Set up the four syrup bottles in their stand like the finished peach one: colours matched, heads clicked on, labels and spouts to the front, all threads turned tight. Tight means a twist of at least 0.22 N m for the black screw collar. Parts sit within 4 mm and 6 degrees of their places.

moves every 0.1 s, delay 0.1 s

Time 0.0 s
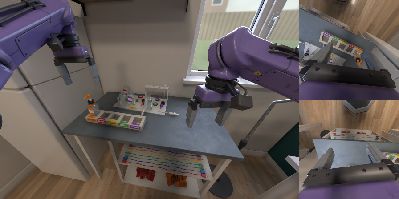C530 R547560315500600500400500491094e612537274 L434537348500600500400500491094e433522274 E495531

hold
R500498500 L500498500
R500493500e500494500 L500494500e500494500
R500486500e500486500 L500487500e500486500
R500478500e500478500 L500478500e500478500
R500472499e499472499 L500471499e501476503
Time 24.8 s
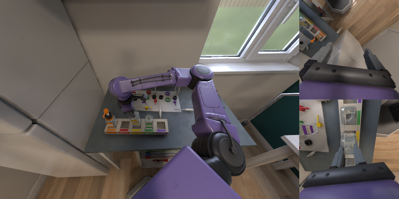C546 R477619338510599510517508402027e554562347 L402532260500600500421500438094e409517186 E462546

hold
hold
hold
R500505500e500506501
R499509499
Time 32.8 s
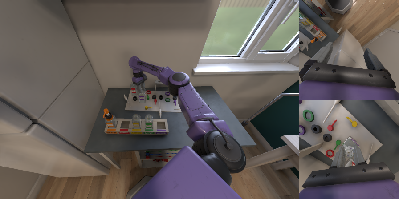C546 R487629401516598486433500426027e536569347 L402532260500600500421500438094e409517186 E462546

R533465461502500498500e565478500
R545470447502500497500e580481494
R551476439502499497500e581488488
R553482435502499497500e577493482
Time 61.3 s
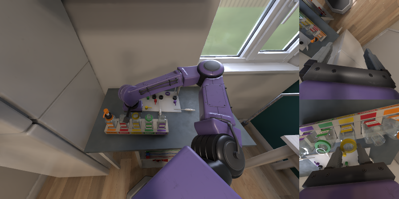C546 R480628343501598521400500500044e560556345 L402532260500600500421500438094e409517186 E462546

R500509500
hold
hold
hold
R500500500500500500511
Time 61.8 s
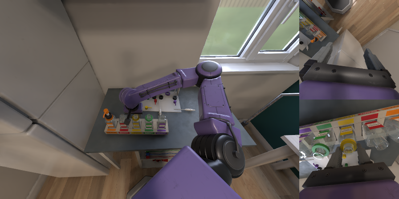C546 R480630343500598521400500500044e560557345 L402532260500600500421500438094e409517186 E462546

hold
hold
hold
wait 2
R502489507e506501499
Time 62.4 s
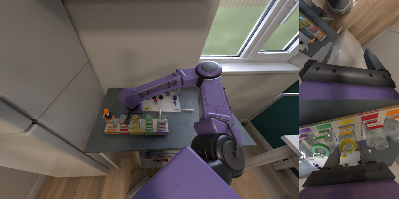C546 R480630343500598521400500500055e560557345 L402532260500600500421500438094e409517186 E462546

R504479517501500500500
R508478540502501500500
R512486560503501500500
R515500576504501500500e515513499
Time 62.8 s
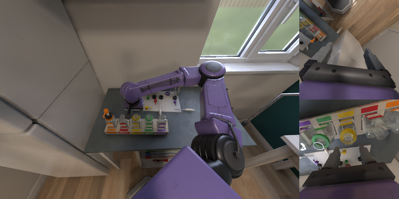C545 R482624353500597523400500501055e564557344 L402532260500600500421500438094e409517186 E462546

R517511582504501500500e511517501
R518519584505501499500e507518502
R518522584505501499506e501517503
R518524583505501500500
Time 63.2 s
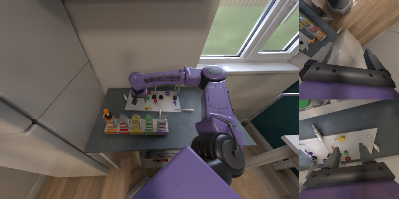C546 R487629380501596527400501502055e567562345 L402532260500600500421500438094e409517186 E462546

R518524582505501500500
R518525583506502500500
R518525583506501500500
R517527582506501500500e470521508
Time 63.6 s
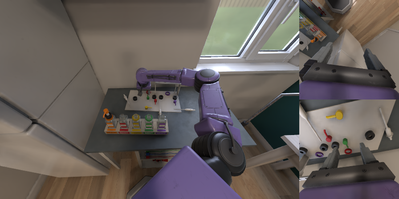C546 R492637407502595531400501504061e561567347 L402532260500600500421500438094e409517186 E462546

R516530579505501500500e463526507
R514533569505501500500
R512535556
R507530537504500500500
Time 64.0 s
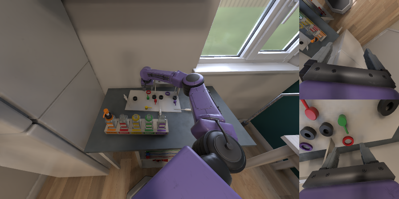C546 R497646428502594535400501505061e552573348 L402532260500600500421500438094e409517186 E462546

R504524521
R501515509
R499509503
R499505501
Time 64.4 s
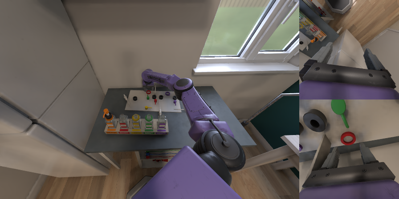C546 R498653435502593537400501505061e543580348 L402532260500600500421500438094e409517186 E462546

hold
hold
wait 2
R500505498
R500511497
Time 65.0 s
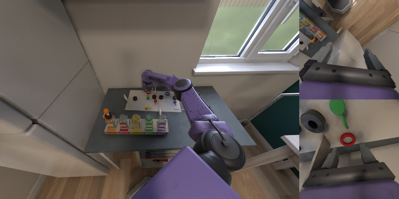C546 R498654436502593537400501505061e542580348 L402532260500600500421500438094e409517186 E462546

R500514496
R499513498
R499509498
R500506499
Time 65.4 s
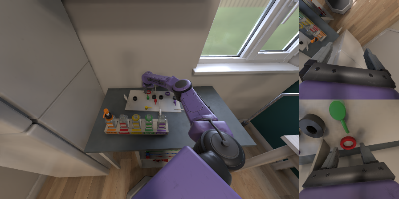C546 R498658435502593537400501505061e542582348 L402532260500600500421500438094e409517186 E462546

R500503500
hold
hold
hold
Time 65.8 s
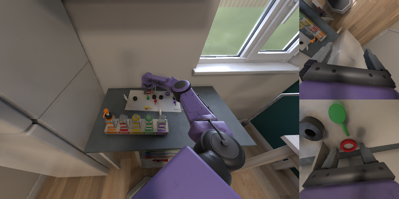C546 R498659435502593537400501505061e542582348 L402532260500600500421500438094e409517186 E462546

R500500500500501501480
hold
hold
R500500500500500500500
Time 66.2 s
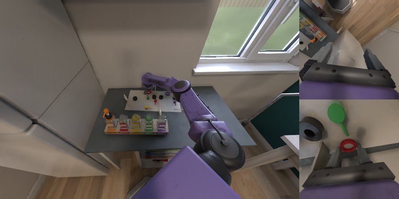C546 R498659435502593537400500506045e542582348 L402532260500600500421500438094e409517186 E462546

R500497499
R498486495500499500496
R495472487e521482502
R486459468e532473502
R479453449
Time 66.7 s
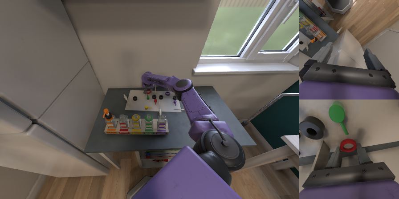C546 R497655432502593537400500505045e547578348 L402532260500600500421500438094e409517186 E462546

R471454433500499500500
R469459425
R467464421499499499500e516477496
R466467420499499499500
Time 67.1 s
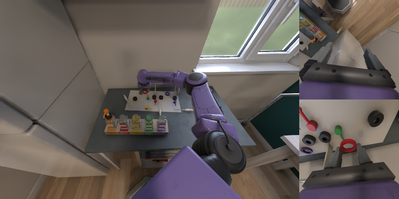C546 R488641412501592538400499504045e557568348 L402533260500600500421500438094e408518186 E462546

R466468420
R466468419499499500500
R466468419499498500500e487475497
R466468419e480476497
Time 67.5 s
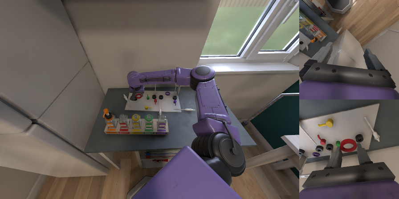C546 R477629386500592538400499503045e556560346 L402532260500600500421500438094e409517186 E462546

R466469419e473475496
R466472419499499499500
R467480423
R471490430e461477491
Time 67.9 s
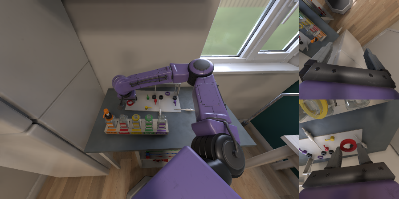C546 R468620363500593538400499501045e550554345 L402532260500600500421500438094e409517186 E462546

R479501449500499500500
R487509468
R493511485
R498510494
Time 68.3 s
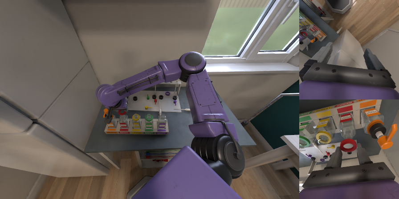C545 R460619344500593538400500500045e539548343 L402532260500600500421500438094e409517186 E462546

hold
hold
hold
hold
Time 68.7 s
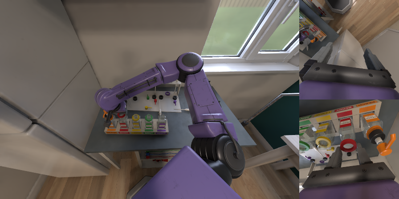C546 R459621343500593538400500500045e538548343 L402532260500600500421500438094e409517186 E462546

hold
R500510501
R500518501
R500525500e495513504
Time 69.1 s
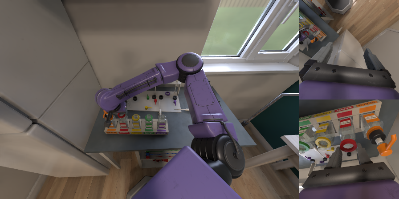C546 R459624343500593537400500500045e537549343 L402532260500600500421500438094e409517186 E462546

R499523500
R500516500
R500508500
hold
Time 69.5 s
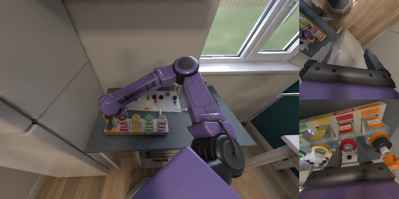C546 R459629343500593538400500500045e536552344 L402532260500600500421500438094e409517186 E462546

hold
hold
hold
R500500500500500500511
hold
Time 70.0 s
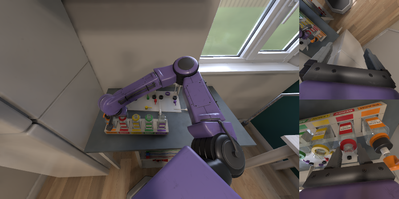C546 R459630343500593538400500500056e536552344 L402532260500600500421500438094e409517186 E462546

hold
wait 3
R502485502500498499500
R506469506500495497500e512488497
R520454518501483489500e526486498
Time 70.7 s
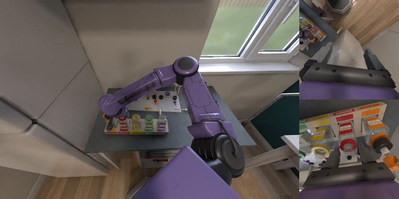C546 R460628343500593538400500499056e538550344 L402532260500600500421500438094e409517186 E462546

R535451532502470481500e538491499
R551463547502456472500e549503502
R561480557501448467500e553516503
R566498561500444462500e553526503
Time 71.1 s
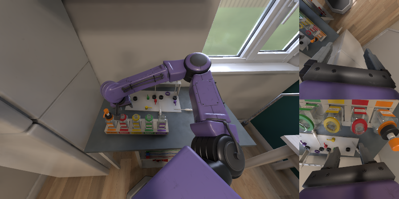C545 R471614354505591541408521466056e552550344 L402532260500600500421500438094e409517186 E462546

R568509563499443460506e551531501
R568514563497443459500e547532498
R568516563495444458500e544531495
R569516563493445457500e541528492
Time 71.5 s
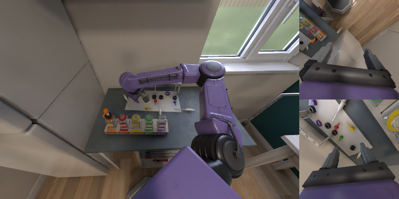C546 R492616374516587546462549421062e568560344 L402532260500600500421500438094e409517186 E462546

R569516563492446456500e537525490
R569517563490447455500e533522489
R568520563489449455500
R567526561487451455500
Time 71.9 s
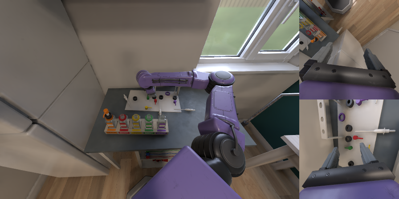C546 R513621395527581552537541416062e579568341 L402532260500600500421500438094e409517186 E462546

R562533557487455457500
R549541545490467468500
R533547533494480480500
R522545526497490491500
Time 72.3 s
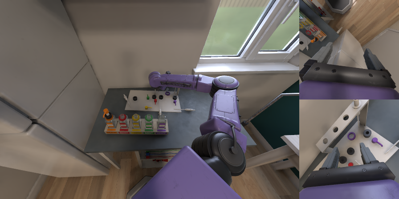C546 R532632412536575556581505441062e582572340 L402532260500600500421500438094e409517186 E462546

R517541524
R517537525
R517534525e490511505 Le500500499
R515529522501500500500
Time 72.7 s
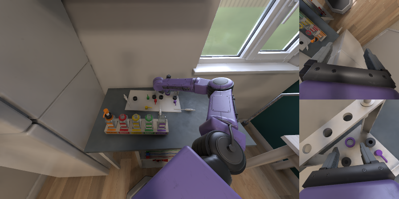C546 R538645420537574556584500446062e579574341 L402532260500600500421500438094e409517186 E462546

R512523517
R507516511
R504509507
hold
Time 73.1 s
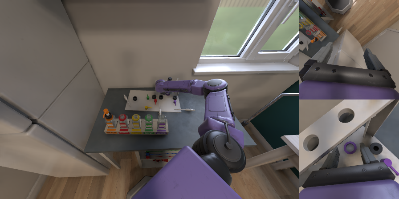C546 R541652426537573557584500445062e576577342 L402532260500600500421500438094e409517186 E462546

hold
hold
hold
R503507503
R505513505
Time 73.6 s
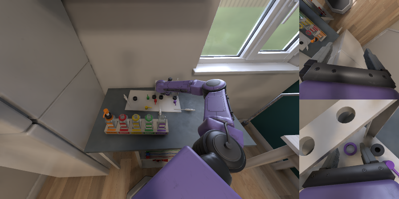C546 R542653427537573557584500446062e576577343 L402532260500600500421500438094e409517186 E462546

R507515507
R505512508
R504508506
R503505504
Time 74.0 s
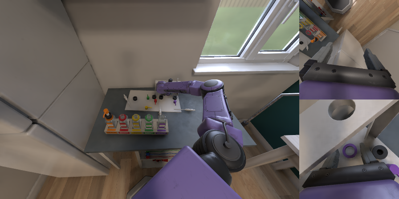C546 R544657429537573557584500445062e574578343 L402532260500600500421500438094e409517186 E462546

hold
hold
hold
R500500500500500500479
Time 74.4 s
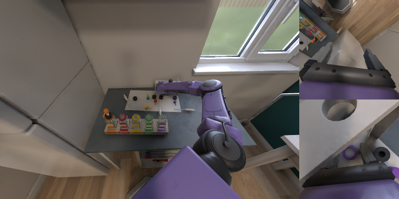C546 R544658430537573557584500446062e574578344 L402532260500600500421500438094e409517186 E462546

hold
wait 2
R499499499
R496492493
R492483487
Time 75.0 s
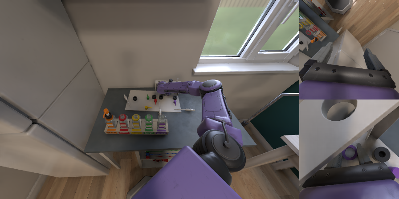C546 R544658429537573557584500446044e574578343 L402532260500600500421500438094e409517186 E462546

R487475481
R485470477
R484468475
R484467475
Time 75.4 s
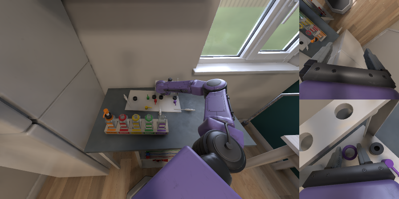C546 R540650423537573557584500446044e578575342 L402532260500600500421500438094e409517186 E462546

R485466476e512494494
R486464476499502500500e509495495
R487460467497511505500
R489457454494523511500
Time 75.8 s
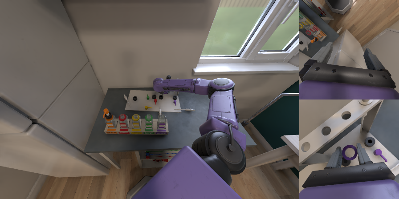C546 R536639415537574557583500445044e582573340 L402532260500600500421500438094e409517186 E462546

R489460438491537515500
R488466426490546515500
R487473419489552512500
R486476417489555507500
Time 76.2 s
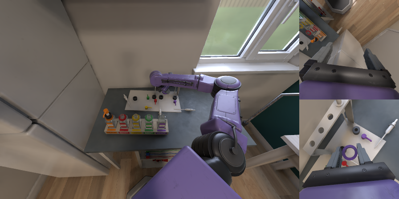C546 R532627396542584534556506417044e582568339 L402532260500600500421500438094e409517186 E462546

R486478416490557502500
R486478416491557497500
R487479416492557492500e480462500
R487481417493555487500e479461498
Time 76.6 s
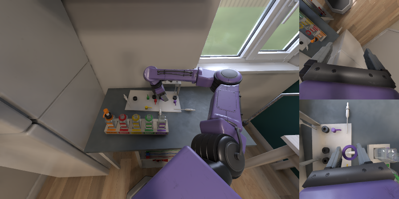C546 R528620369549587497497498400044e577557340 L402532260500600500421500438094e409517186 E462546

R488489423494551483500e477466498
R489497433494544482500
R492505452496531486500
R495510470497519491500
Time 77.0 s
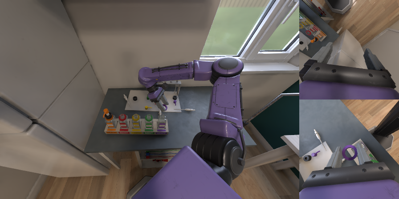C545 R524617347552579467450497413044e572549339 L402532260500600500421500438094e409517186 E462546

R497511486499510495500
R499509494
hold
hold
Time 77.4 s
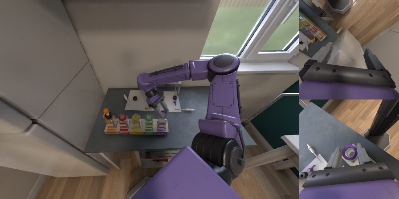C546 R523620339552573456436500423044e569548340 L402532260500600500421500438094e409517186 E462546

hold
hold
R500509499
R500518499
R500524499
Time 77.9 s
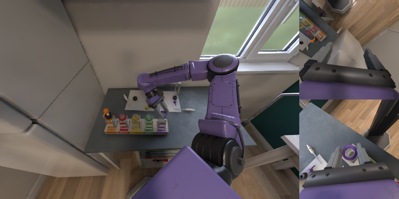C546 R523620339552573456435500424044e569548340 L402532260500600500421500438094e409517186 E462546

R499523500e499515506
R500516500
R500509500
hold
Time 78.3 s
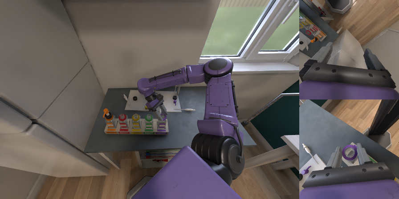C546 R523628339552573456435500424044e568553342 L402532260500600500421500438094e409517186 E462546

hold
hold
hold
R500500500499500500511
hold
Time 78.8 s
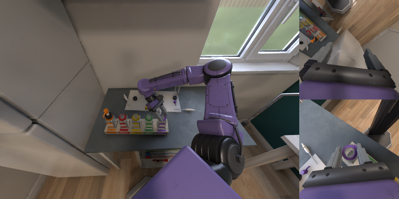C546 R523628339552573456436500424044e568553342 L402532260500600500421500438094e409517186 E462546

hold
hold
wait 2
R500485500500498502500
R500470502499494505500
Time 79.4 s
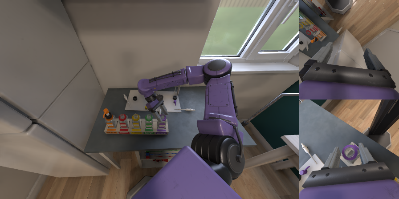C546 R523628339552573456436499423055e568553342 L402532260500600500421500438094e409517186 E462546

R500459509496482515500
R500459515492469525500e530502489
R500474521490457532500e536519491
R501491524491450534500e533532494
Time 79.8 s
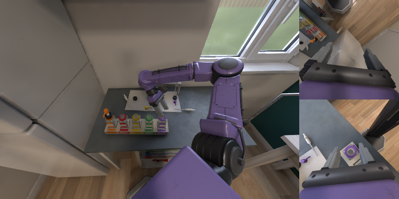C545 R523616343545582464461482410055e576552339 L402532260500600500421500438094e409517186 E462546

R501507526493446532500e531537494
R500516526495444530475
R499521526497442527500
R499523526500440525500
